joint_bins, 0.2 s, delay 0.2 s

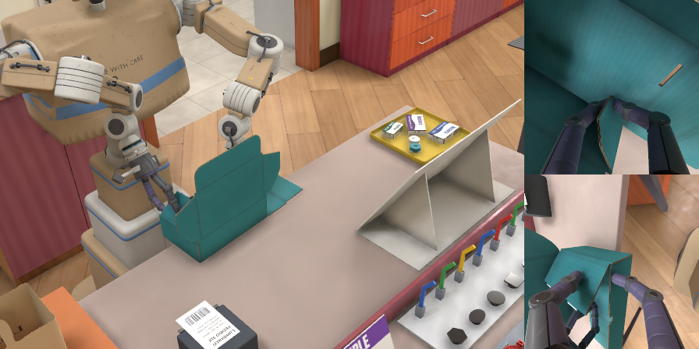R joints 106 -8 -124 125 -76 -35 44, 374 -106 874, 59 2 -81, -81 -3 -59, 43, tips 0 -52 147, 0 7 143. L joints 78 9 -89 76 -69 -23 94, 474 64 816, 28 -17 -95, -52 80 -30, 0, tips 0 9 140, 0 -4 145. Torso joints 482. Base. Camera 1440 -684 1846, -61 52 -60, 67 74 -5

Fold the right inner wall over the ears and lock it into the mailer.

128 156 138 113 157 159 47 48 128 128 128 128 128 128 128 128 128 127 129 128 127 0 128 128 128 128 128 128 128 128 128 128
